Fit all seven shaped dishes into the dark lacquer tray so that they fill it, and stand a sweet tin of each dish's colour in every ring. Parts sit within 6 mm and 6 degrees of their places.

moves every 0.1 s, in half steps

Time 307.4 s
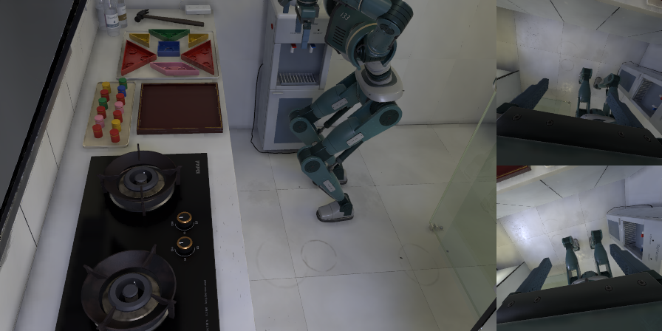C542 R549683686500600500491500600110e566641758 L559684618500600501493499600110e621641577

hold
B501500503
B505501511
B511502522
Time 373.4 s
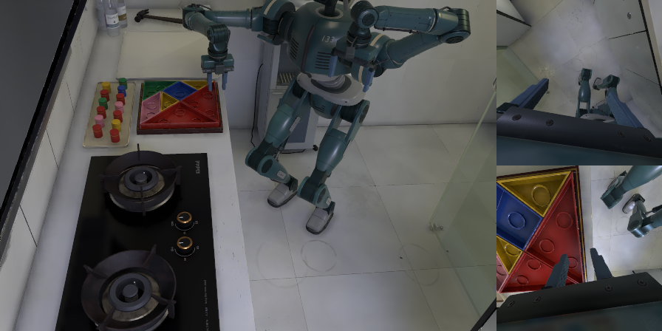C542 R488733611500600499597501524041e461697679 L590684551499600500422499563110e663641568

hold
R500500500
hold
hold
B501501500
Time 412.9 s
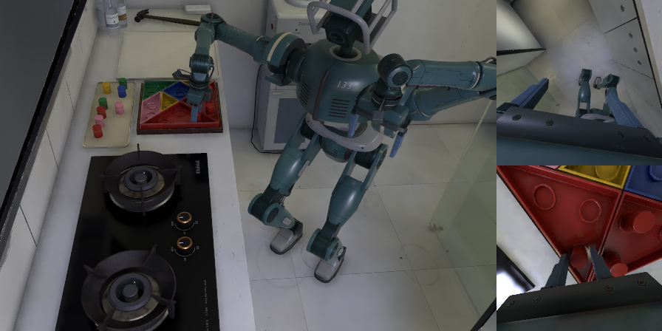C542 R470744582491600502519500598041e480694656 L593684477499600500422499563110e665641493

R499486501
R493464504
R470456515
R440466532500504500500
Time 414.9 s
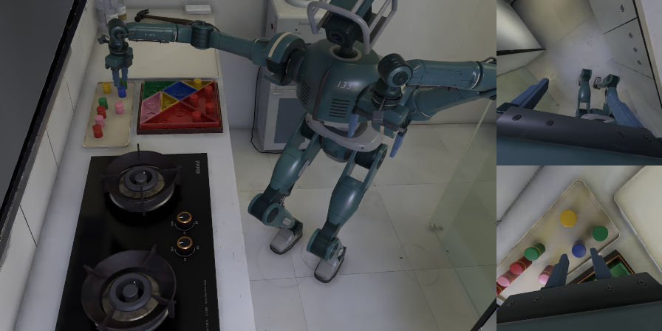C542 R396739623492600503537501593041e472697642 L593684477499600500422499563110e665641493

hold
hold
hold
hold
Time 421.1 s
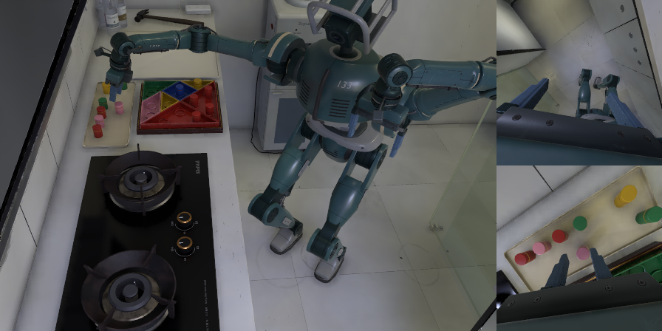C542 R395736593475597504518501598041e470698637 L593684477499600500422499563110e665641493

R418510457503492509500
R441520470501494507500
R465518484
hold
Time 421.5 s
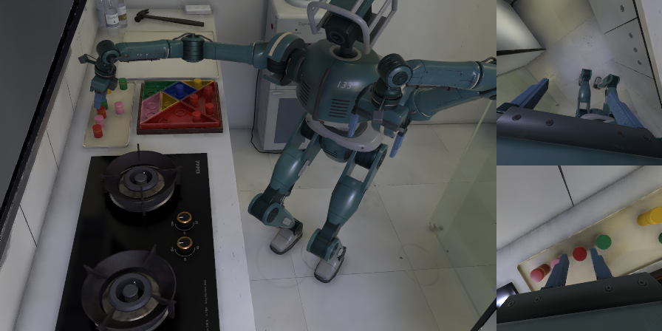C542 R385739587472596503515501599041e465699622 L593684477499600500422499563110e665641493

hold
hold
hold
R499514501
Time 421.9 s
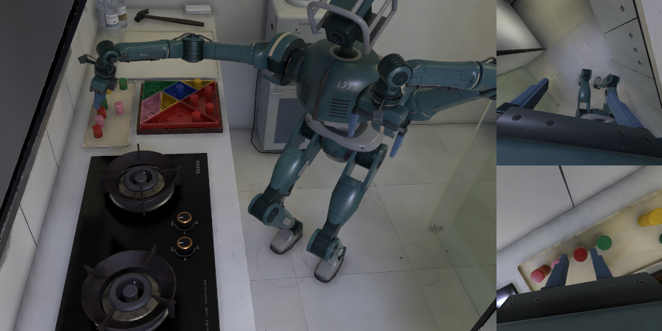C542 R384739587471596503515501599041e465699622 L593684477499600500422499563110e665641493

R499530501
R500538500
R500534500
R500520500
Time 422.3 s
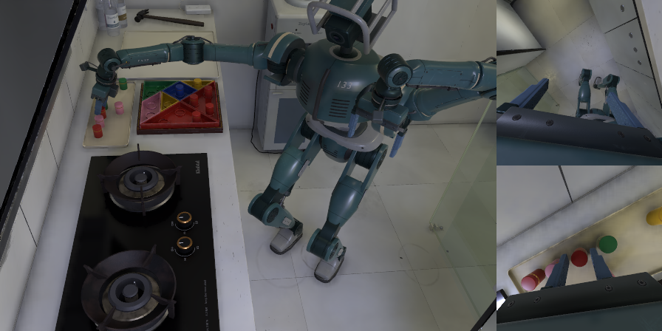C542 R384746587471596504515501599041e465701622 L593684477499600500422499563110e665641493

hold
hold
R500500500500500500485
hold
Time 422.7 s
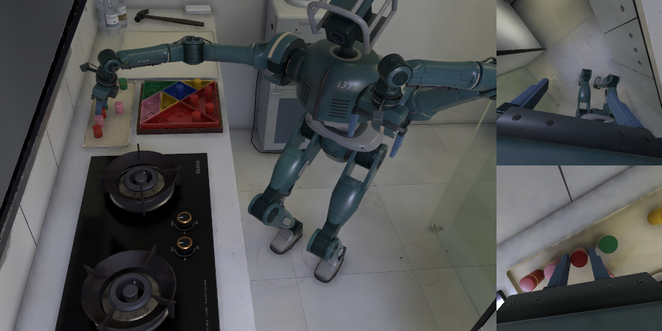C542 R384747587471596504515501599036e465702622 L593684477499600500422499563110e665641493

hold
hold
R500496500
R500474500
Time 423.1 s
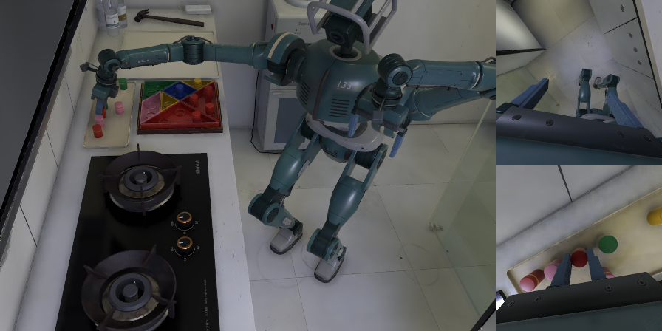C542 R384746588471596504515501599029e465702622 L593684477499600500422499563110e665641493

R504450499
R528440501
R556442504
R583462509
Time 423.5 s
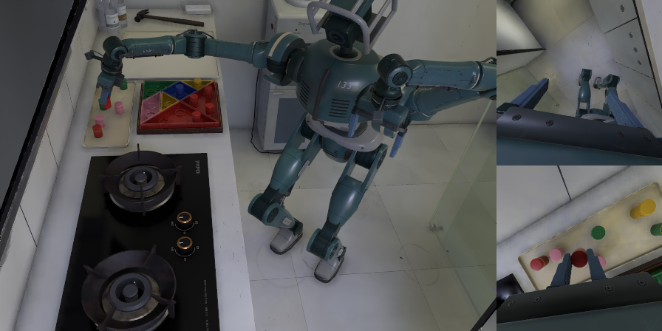C542 R392734588470595504515501599029e467698628 L593684477499600500422499563110e665641493

R600484510
R609498510
R609502510
R612502510
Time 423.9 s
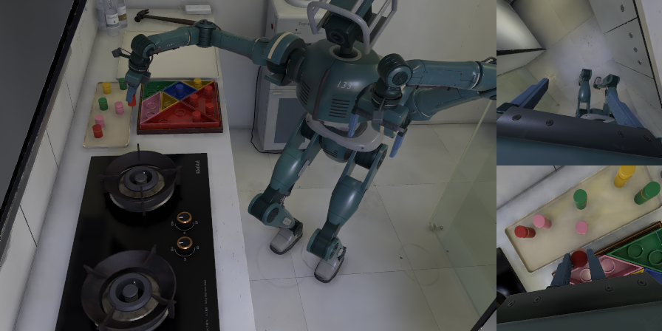C542 R415733590470595504515501599029e474697646 L593684477499600500422499563110e665641493

R612502510
R610502508
R612502510
R609504510
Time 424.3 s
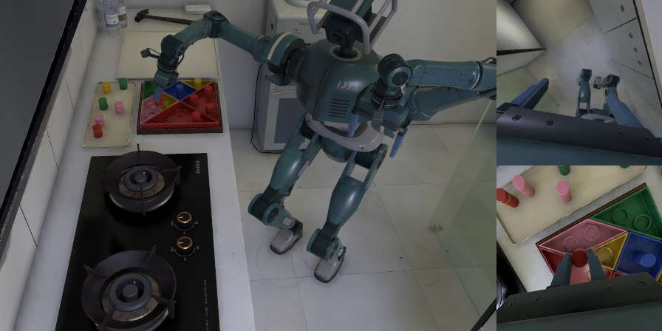C542 R435733592470595504515501599029e482693658 L593684477499600500422499563110e665641493

R603508510
R582516508
R555522503
R528516501
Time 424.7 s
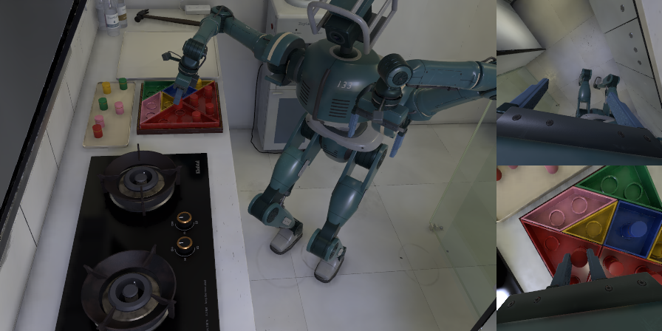C542 R453736594470595504515501599029e488690664 L593684477499600500422499563110e665641493

R510506502
hold
hold
R500512500
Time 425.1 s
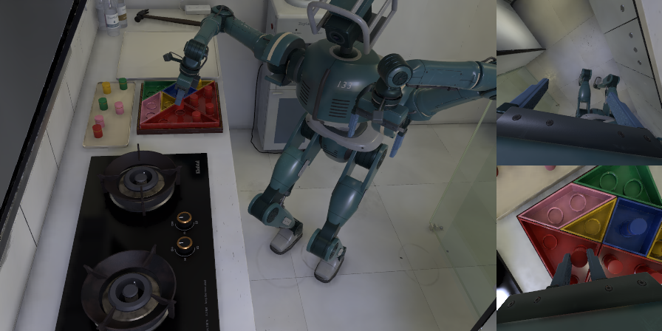C542 R454737594471596504515501599029e489690665 L593684477499600500422499563110e665641493

R500524500
R500526500
R500522500e499506499
R500518500
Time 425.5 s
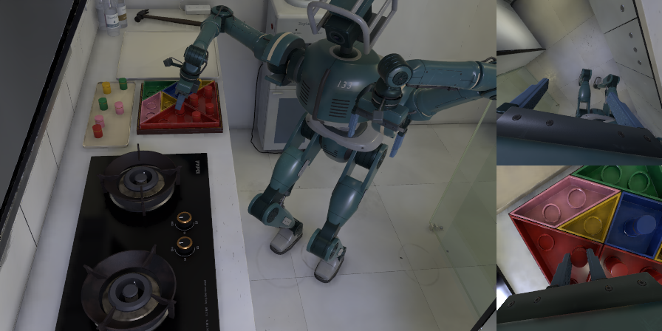C542 R454742594471596504515500599029e489690665 L593684477499600500422499563110e665641493

R500516500
R501510499
hold
R500502500
hold
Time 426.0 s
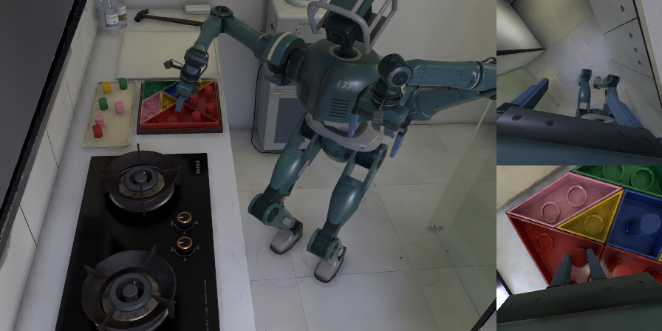C542 R454744594471596504515501599029e489690665 L593684477499600500422499563110e665641493

R500502500500500500512
hold
hold
hold
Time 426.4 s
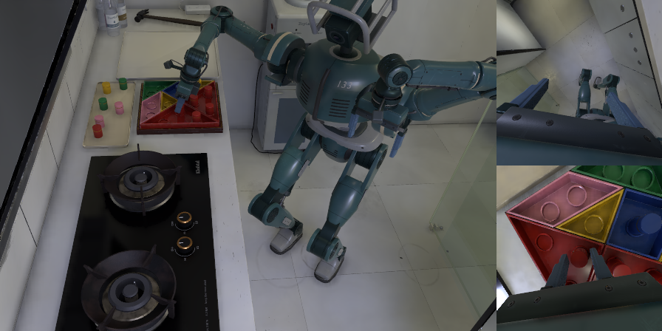C542 R454744594471596504515501599041e489690665 L593684477499600500422499563110e665641493

R499496501
R496478501
R486458505
R459460517500502500500
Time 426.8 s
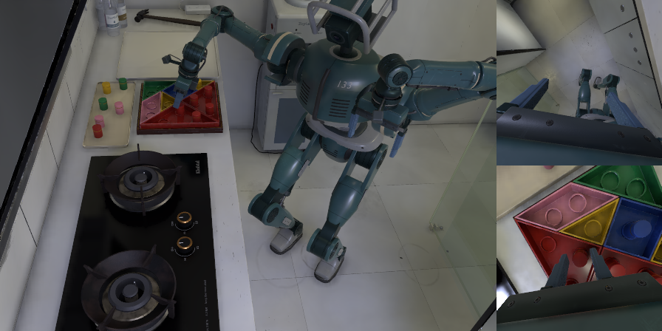C542 R452738595471596504515501599041e489690665 L593684477499600500422499563110e665641493

R428472532501506501500
R411486543501508501500
R407494544500508503500
R406498543501510504500
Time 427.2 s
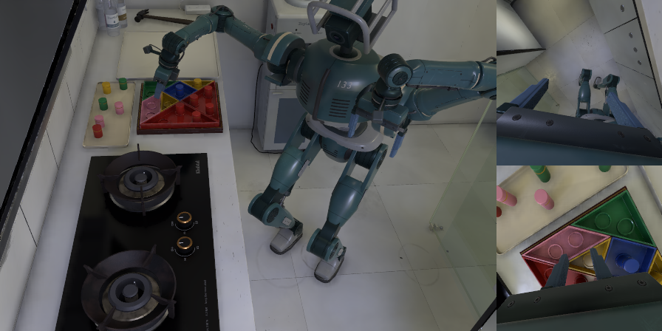C542 R435735602470595506520500598041e489690665 L593684477499600500422499563110e665641493

R407500542501510504500
R406500543501510504500
R404500544501510504500
R404500544501510504500
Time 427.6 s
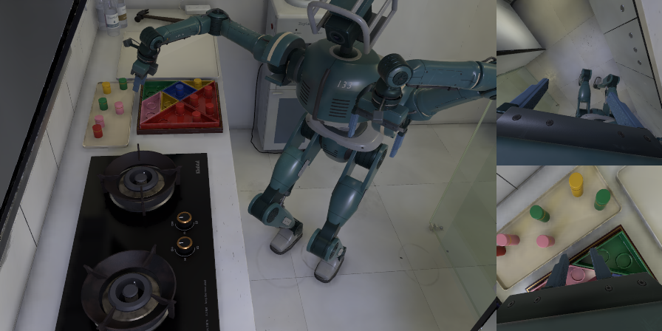C542 R415735612469595508527500596041e484691660 L593684477499600500422499563110e665641493

R404500544501510504500
R406500543501510504500
R406500543501510504500
R406502543501510504500
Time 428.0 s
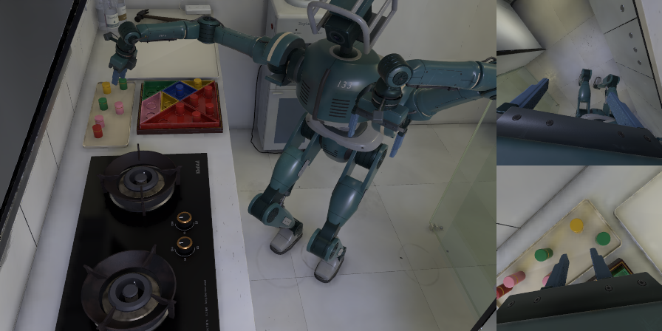C542 R392735622468594512535500594041e477695651 L593684477499600500422499563110e665641493

R413506539501508504500
R434514530501506504500
R459520517
R479514509e492498486
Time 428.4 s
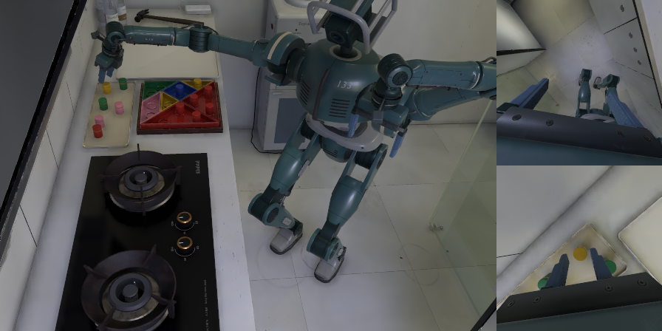C542 R380739628467594513538501592041e471698639 L593684477499600500422499563110e665641493

hold
hold
hold
R500514500
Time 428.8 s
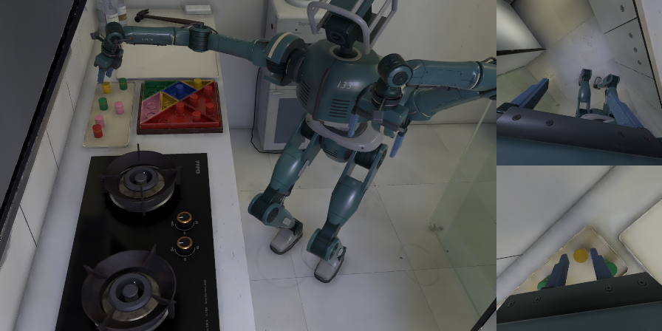C542 R380739628467593513538501592041e470698639 L593684477499600500422499563110e665641493

R500528500
R500536500
R500534500
R501522499
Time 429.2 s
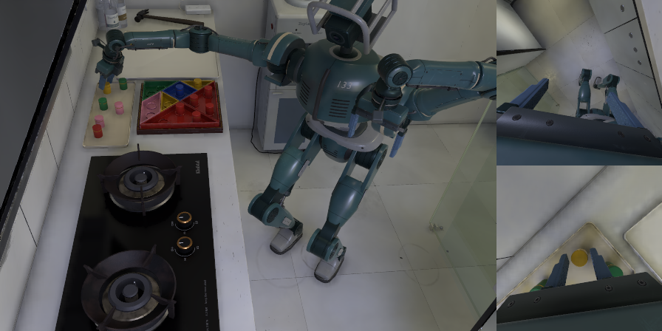C542 R380746628467593513538501592041e471699640 L593684477499600500422499563110e665641493

hold
R500500500
R500500500500500500485
R499500499
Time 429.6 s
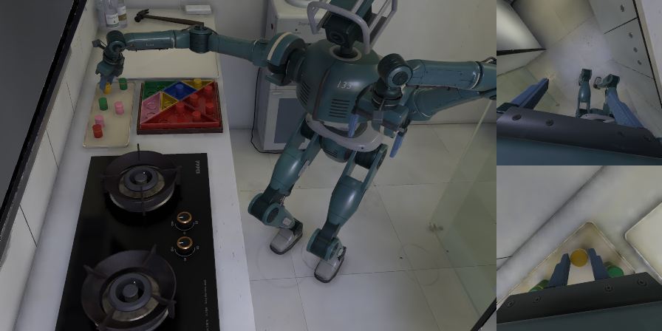C542 R380747628467593513538501592031e471699640 L593684477499600500422499563110e665641493

hold
hold
R500496500
R500476500
